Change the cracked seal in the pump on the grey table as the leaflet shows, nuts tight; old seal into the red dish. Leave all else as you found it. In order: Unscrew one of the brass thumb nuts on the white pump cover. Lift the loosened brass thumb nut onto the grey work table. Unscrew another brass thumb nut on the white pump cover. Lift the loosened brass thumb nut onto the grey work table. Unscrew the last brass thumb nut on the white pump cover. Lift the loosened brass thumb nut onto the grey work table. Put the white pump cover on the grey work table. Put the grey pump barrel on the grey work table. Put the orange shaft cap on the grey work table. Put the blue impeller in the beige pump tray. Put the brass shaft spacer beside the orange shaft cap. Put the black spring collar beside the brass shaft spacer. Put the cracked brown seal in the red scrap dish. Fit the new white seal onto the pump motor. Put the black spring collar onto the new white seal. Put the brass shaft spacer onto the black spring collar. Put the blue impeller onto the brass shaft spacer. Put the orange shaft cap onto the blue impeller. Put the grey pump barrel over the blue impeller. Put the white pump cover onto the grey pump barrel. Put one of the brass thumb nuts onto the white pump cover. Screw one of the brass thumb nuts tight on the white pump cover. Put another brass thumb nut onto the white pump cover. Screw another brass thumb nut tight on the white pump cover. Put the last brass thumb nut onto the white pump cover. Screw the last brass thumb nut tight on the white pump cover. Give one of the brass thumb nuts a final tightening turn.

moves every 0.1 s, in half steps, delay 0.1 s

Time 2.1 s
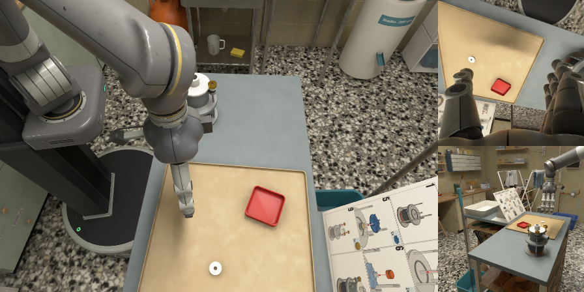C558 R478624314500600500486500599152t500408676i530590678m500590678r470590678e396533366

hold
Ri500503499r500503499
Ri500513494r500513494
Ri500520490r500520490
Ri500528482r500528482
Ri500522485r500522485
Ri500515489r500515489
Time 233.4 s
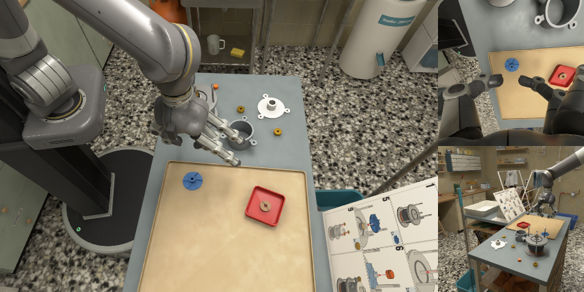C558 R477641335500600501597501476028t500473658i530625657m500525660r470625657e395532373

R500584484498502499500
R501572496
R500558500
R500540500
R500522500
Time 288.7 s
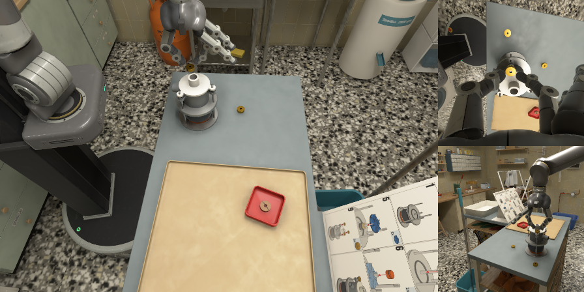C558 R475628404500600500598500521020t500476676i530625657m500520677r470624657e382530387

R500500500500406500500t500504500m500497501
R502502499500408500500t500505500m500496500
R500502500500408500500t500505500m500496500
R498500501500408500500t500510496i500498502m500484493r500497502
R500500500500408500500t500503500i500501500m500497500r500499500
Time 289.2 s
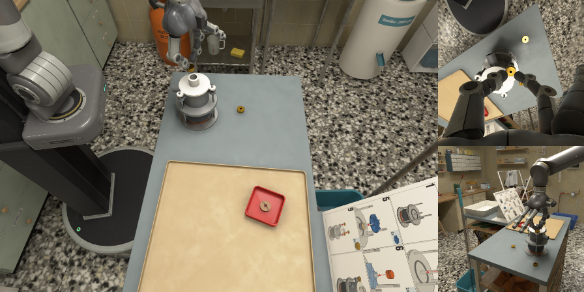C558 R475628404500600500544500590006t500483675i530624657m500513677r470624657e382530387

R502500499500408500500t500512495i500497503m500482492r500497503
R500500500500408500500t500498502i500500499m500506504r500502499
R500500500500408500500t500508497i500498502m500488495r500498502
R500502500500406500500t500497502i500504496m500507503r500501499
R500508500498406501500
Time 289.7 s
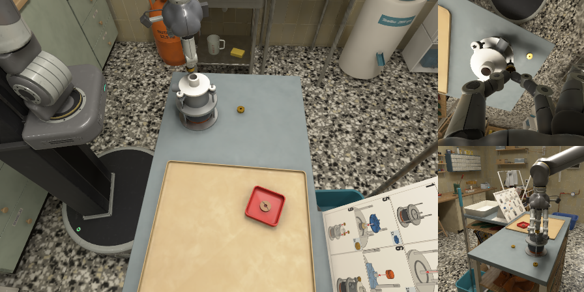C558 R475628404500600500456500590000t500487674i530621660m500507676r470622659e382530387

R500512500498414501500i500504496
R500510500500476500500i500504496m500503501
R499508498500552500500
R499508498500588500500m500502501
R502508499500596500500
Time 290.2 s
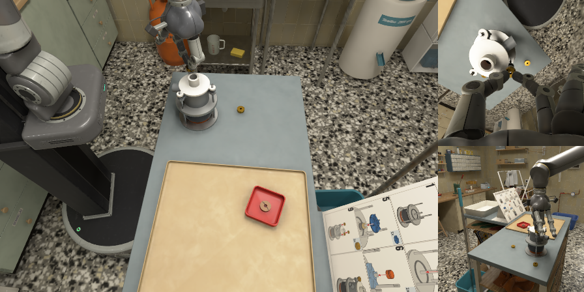C558 R474630404500600500448500586004t500485676i530621660m500512677r470624657e383530387

R501506498500598500500m500503502
R501506498500600500500
R499506498500598500500m500504503
R499506498498598501500
R499506498498598501500
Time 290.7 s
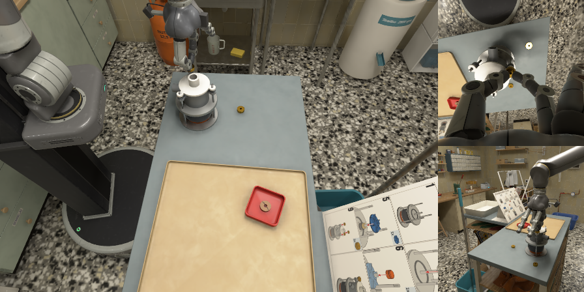C558 R475630404500600500546500589004t500485676i530621660m500512677r470624657e382530387

R500508500500598500500m500504503
R500508500500598500500m500505503
R499508498500598500500
R499508498501598502500m500506503
R499508498501598502500
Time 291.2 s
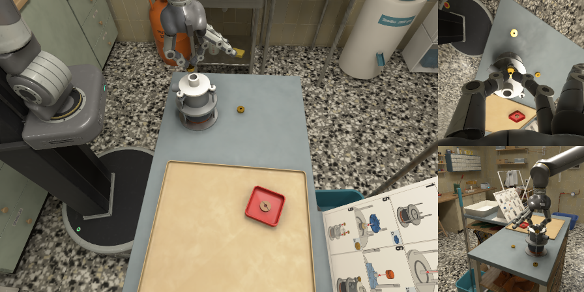C558 R475630404500600500599500516004t500485676i530621660m500512678r470624657e382530387

R499508498500598500500m500506503
R498508499500598500500m500507503
R498508499501598502500
R500508500501600502500m500507503
R500510500501598502500
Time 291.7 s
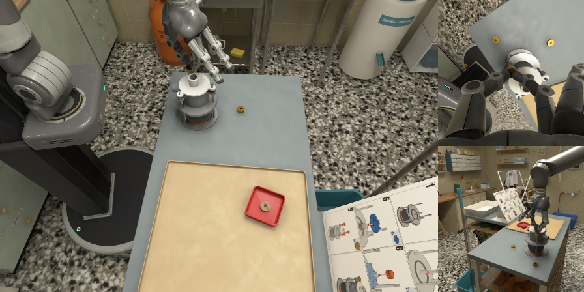C558 R475630404501600500571500430005t500485676i530621660m500513678r470624657e382530387

R498510499501598502500m500507503
R498510499501598502500
R498510499501598502500m500507503
R498510501501598502500
R498510501500598500500m500508503
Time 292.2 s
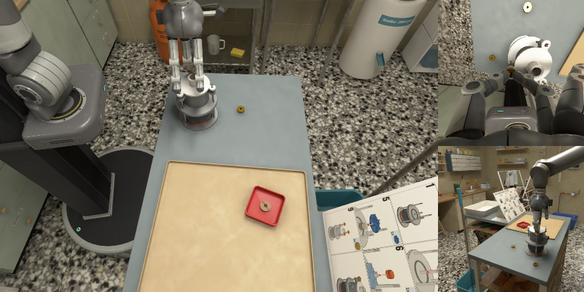C558 R475630404500600500486500401005t500485676i530621660m500513678r470624657e383530387

R498510501500598500500
R498510501502598501500
R498510501502598501500
R498510501501598502500
R498510501500592500500
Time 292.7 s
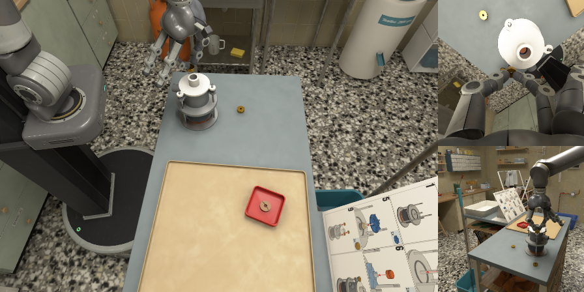C558 R475630404500600500417500444006t500485676i530621660m500514678r470624657e383530387

R499508502500556500500
R497508503500520500500
hold
hold
Rm500508503
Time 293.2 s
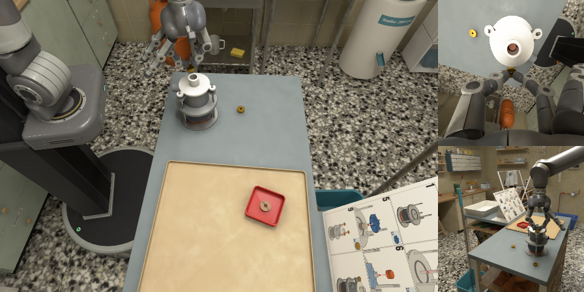C558 R475630404500600499403500476006t500485676i530621660m500513678r470624657e382530387

R499506502502496501500
R499498502502472501500
R498488501500444500500
R498488501500422500500m500505502
R500494500500412500500m500496498
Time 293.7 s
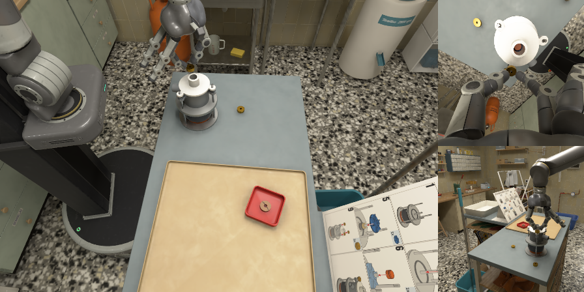C558 R474628404500600500420500440013t500485676i530621660m500521681r470624657e382530387

R502500499500408500500m500494498
R500500500500406500500m500494498
R500498500500406500500
R500500500500408500500m500498499
R500500500500408500500
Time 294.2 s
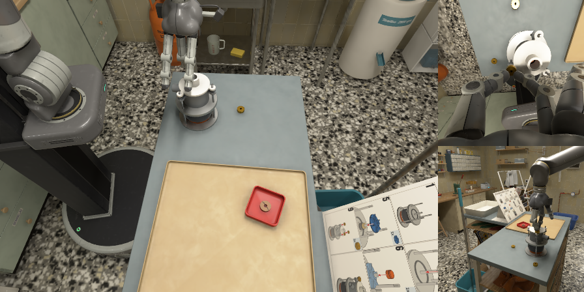C558 R475628404500600500498500400007t500485676i530621660m500515678r470624657e382530387

R500500500500408500500
R499500498500406500500
R499500498500406500500
R500500500500408500500
R500500500500408500500
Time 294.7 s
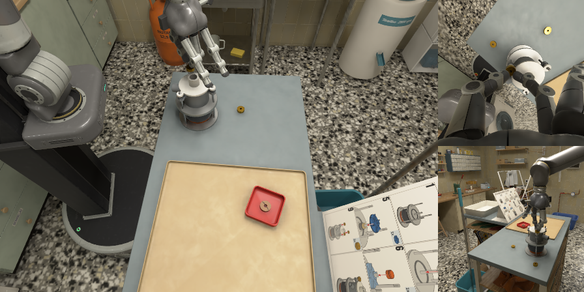C558 R475628404500600500578500437006t500485676i530621660m500514678r470624657e382530387

R500500500500408500500
R498500501500408500500
R498500501500406500500
R500500500500406500500
R502500499500408500500
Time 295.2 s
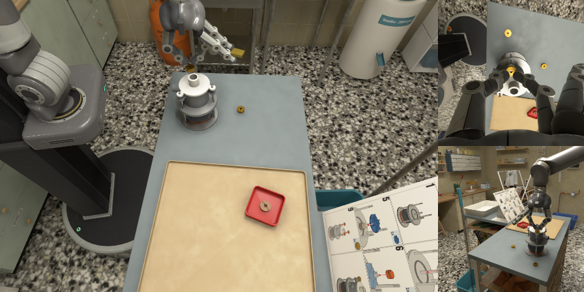C558 R475628404501600500597499523006t500485676i530621660m500514678r470624657e381529387

R500500500498408501500
R500500500498408501500
R500500500500408500500
R499500498500408500500
R499500498500406500500
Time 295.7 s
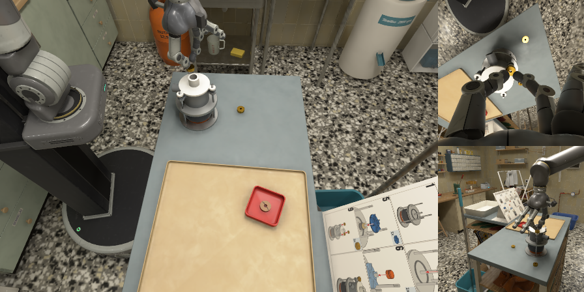C558 R475628404500600500542500591006t500485676i530621660m500514678r470624657e381529387

R500504500500406500500
R501508502498408501500
R500510500498406501500
R500510500500406500500
R500510500500464500500
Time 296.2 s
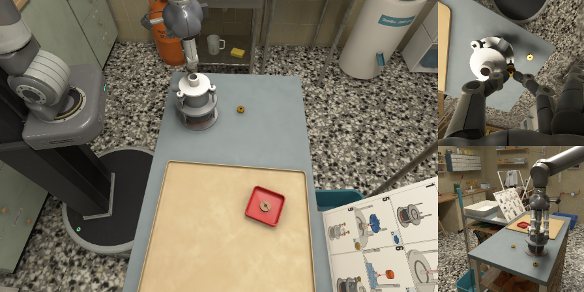C558 R475629404500600500461500592006t500485676i530621660m500514678r470624657e382530387

R500508500500542500500
R501508498500586500500
R501508498500596500500
R501506498500598500500m500501502
R499506498501598502500
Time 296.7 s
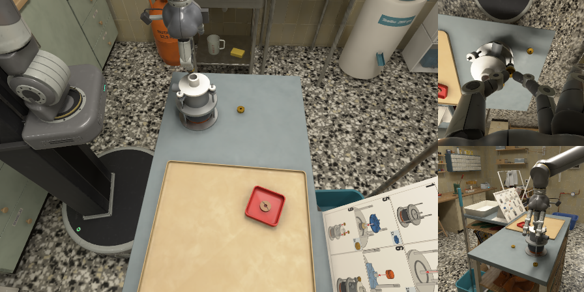C558 R475630404501600500510500600005t500485676i530621660m500513677r470624657e382530387

R499506498501598502500m500502502
R501508498498596501500
R499508498498596501500m500503502
R499508498500596500500
R499508496500598500500
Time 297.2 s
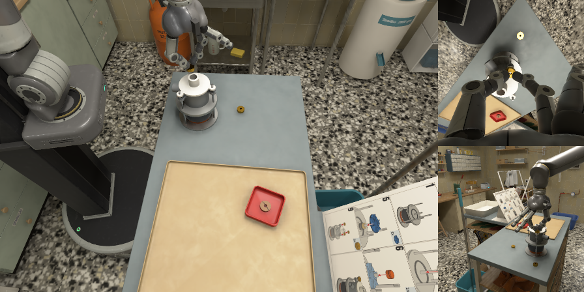C558 R475630404501600500585500552004t500485676i530621660m500512677r470624657e383530387

R499508496501598502500m500504503
R498508499501596502500
R498508499501596502500
R498508499501596502500m500504503
R498510499501596502500m500504502
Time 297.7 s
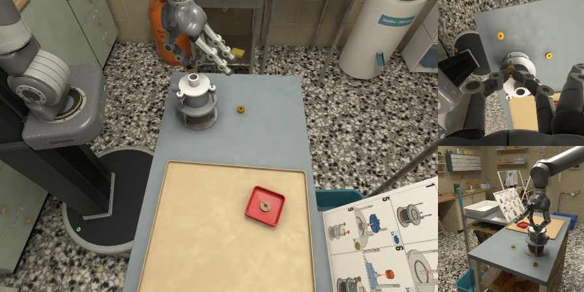C558 R475630404501600500590499456005t500485676i530621660m500513678r470624657e382530387

R498510499501598502500
R498510501501598502500m500505502
R498510501501596502500
R498510501501596502500
R498510501501596502500m500505502
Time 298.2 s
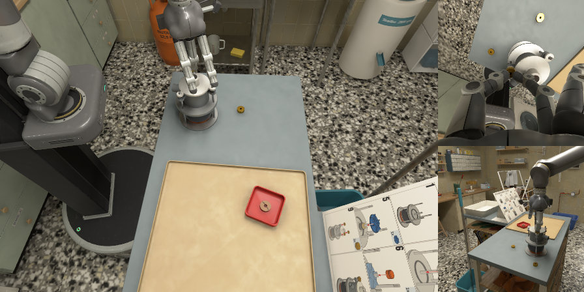C558 R475630404501600500528500404005t500485676i530621660m500513678r470624657e382530387

R498510501501596502500
R498508501501598502500
R498508501501598502500
R498508501500596500500
R499508502502596499500m500505503
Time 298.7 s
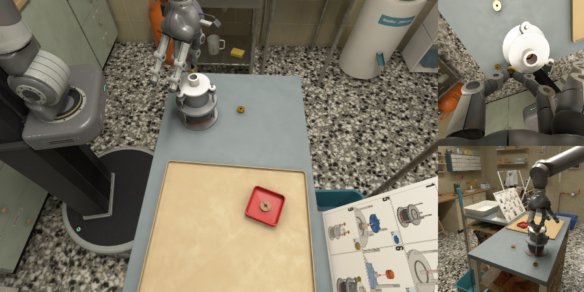C558 R475630404500600499433500426006t500485676i530621660m500514678r470624657e383530387

R499508502502596499500
R499510502500586500500
R499510502500552500500
hold
hold
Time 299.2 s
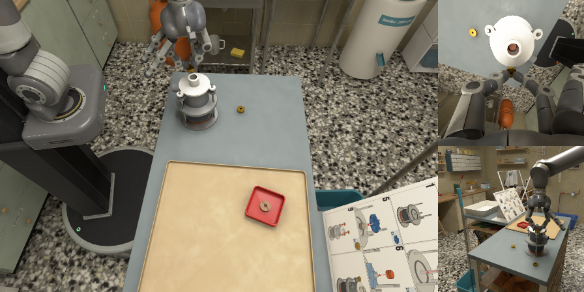C558 R475630404500600500403500475006t500485676i530621660m500514678r470624657e383530387

R499508502501496502500
R499498502501472502500
R499488502500444500500
R500488500502424499500m500503501
R500494500502412499500m500497498
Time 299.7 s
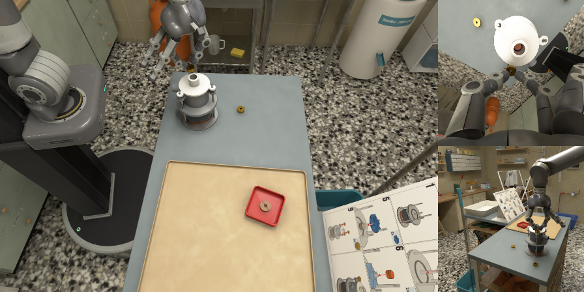C558 R475628404500600500415500447010t500485676i530621660m500518680r470624657e382530387

R502500499500406500500m500496498
R500500500500404500500
R500500500500406500500m500498499
R500500500500406500500
R500500500500406500500
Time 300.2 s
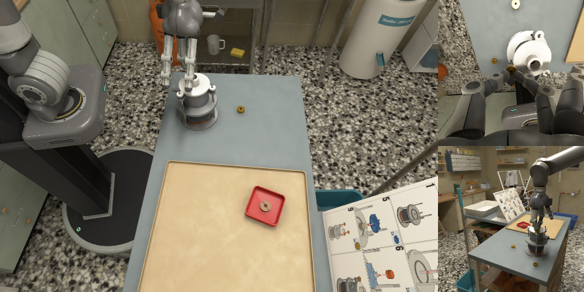C558 R475628404500600500499500400006t500485676i530621660m500514678r470624657e382530387

R500500500500406500500
R499500498500406500500
R499500498500406500500
R500500500500406500500
R500500500500408500500
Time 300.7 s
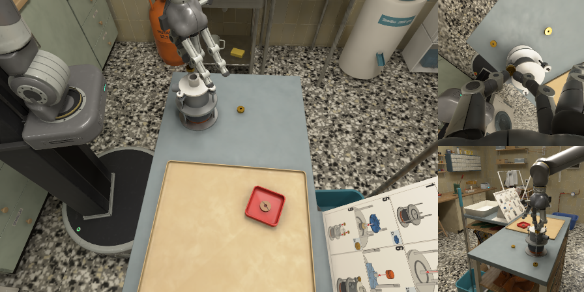C558 R475628404500600500579500439006t500485676i530621660m500514678r470624657e382530387

R500500500500406500500
R498500501500406500500
R500500500500406500500
R500500500500406500500
R500500500500406500500
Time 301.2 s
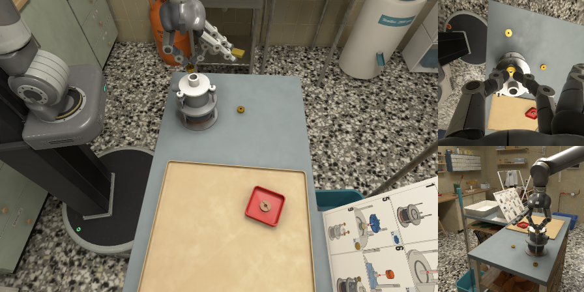C558 R475628404500600500597500526006t500485676i530621660m500514678r470624657e382530387

R500500500500406500500
R500500500500408500500
R500500500500408500500
R500500500498406501500
R500500500498406501500
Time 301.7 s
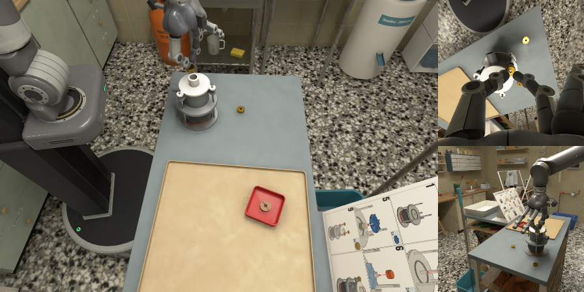C558 R475628404500600500538500592006t500485676i530621660m500514678r470624657e382530386

R500504500500406500500
R499506498500406500500
R499508498500406500500
R500512500500406500500
R500510500500458500500
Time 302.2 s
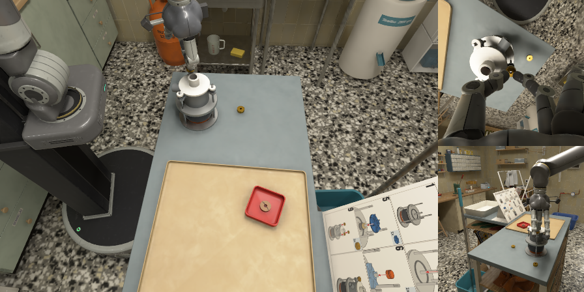C558 R475630404500600500449500586006t500485676i530621660m500514678r470624657e382530386

R500508500500538500500
R499508498498584501500
R502508499498596501500
R502508499500598500500m500502502
R501506498500598500500
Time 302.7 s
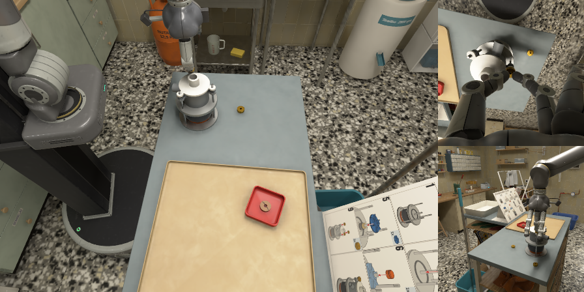C558 R475630404500600500503500600004t500485676i530621660m500512677r470624657e383530386

R501506496500598500500
R501508498500598500500m500503502
R499508498501598502500
R499508498501598502500
R499508498498598501500m500504503
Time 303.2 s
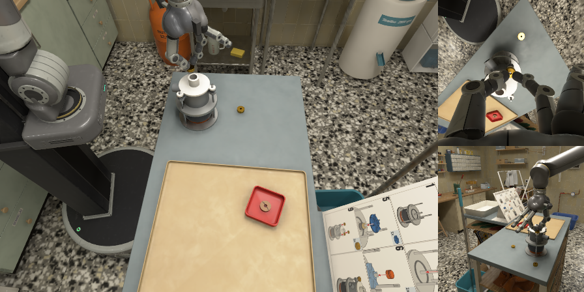C558 R475630404500600501587499549004t500485676i530621660m500512677r470624657e383530386

R498508499498598501500
R498508499501598502500m500505503
R498508499501598502500
R499508498501598502500
R498508499501598502500
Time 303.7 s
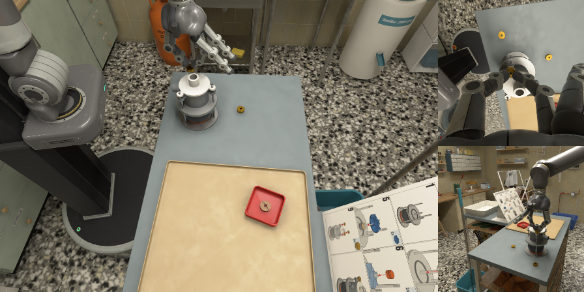C558 R475630404500600500591500459005t500485676i530621660m500513678r470624657e383530386

R498508499501598502500m500505503
R498510499500598500500
R498510501500598500500
R498510501501596502500m500506503
R498510501501596502500
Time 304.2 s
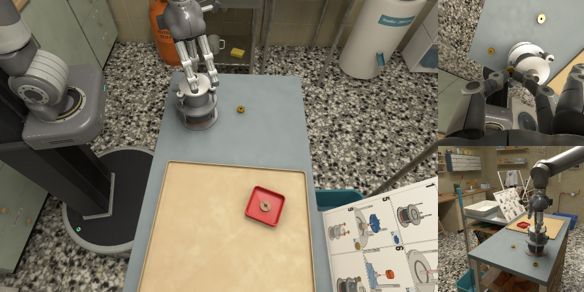C558 R475630404501600500523499403005t500485676i530621660m500513678r470624657e382530387

R498510501501598502500m500506502
R498510501502598501500
R498510501502598501500
R498510501500598500500
R498510501500598500500
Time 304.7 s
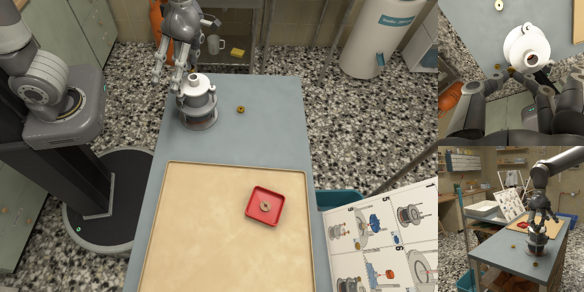C558 R475630404500600500435500424006t500485676i530621660m500514678r470624657e383530386

R499508502501598502500
R499508502501590502500
R499508502500556500500
Rm500505503
R499508502502504499500
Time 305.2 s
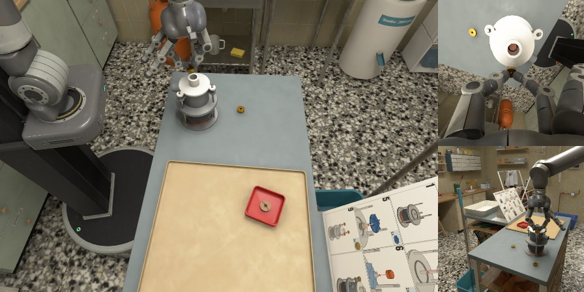C558 R475630404500600499403500475006t500485676i530621660m500514678r470624657e383530387

hold
hold
R499498502500472500500
R499488502500440500500
R500488500500422500500m500503501
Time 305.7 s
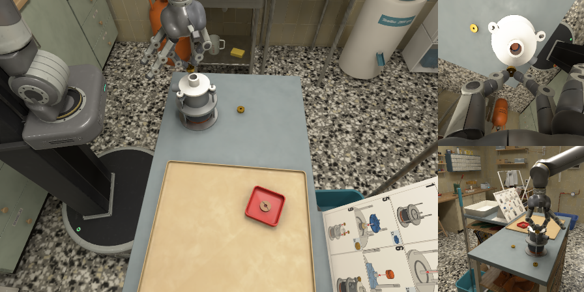C558 R475629404500600500408500460009t500485676i530621660m500517680r470624657e382530386

R499494498500410500500m500497498
R500500500500406500500m500496498
R500500500500406500500m500496498
R500500500500406500500
R500500500500404500500
